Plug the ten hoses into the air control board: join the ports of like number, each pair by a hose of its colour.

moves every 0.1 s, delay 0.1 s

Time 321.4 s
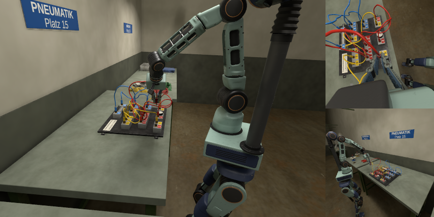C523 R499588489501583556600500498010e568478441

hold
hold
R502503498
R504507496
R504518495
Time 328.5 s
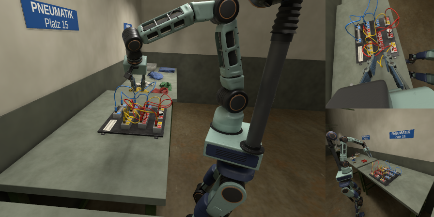C523 R476564468500581559600501499028e559480437

hold
hold
hold
hold
hold
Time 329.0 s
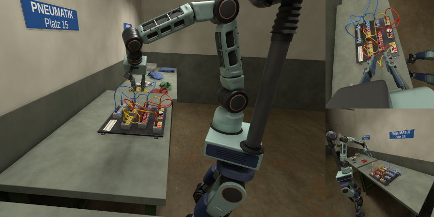C523 R476564468500581559600501499028e559480437

done
